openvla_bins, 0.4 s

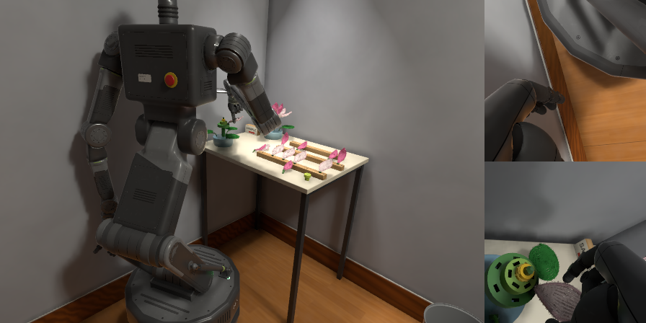R -43 -222 1539, 10 91 40, -4 -40 92, 31, tips 15 16 124, 15 79 126, 6 45 62, -10 42 56, -22 42 51. L -589 390 1263, -36 89 -28, -22 -38 -90, 96, tips 15 12 123, 21 -106 124, 4 -106 125, -13 -107 122, -28 -104 102. Base. Camera 1256, 3 -93 -36

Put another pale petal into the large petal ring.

128 122 125 128 128 128 86 128 128 128 128 128 128 128 128 135 128 127 132 129 126 134 128 128 128 128 128 128 255 128 128 128 128 128 128 128 128 128 128 128 128 128 128 128 128 128 128
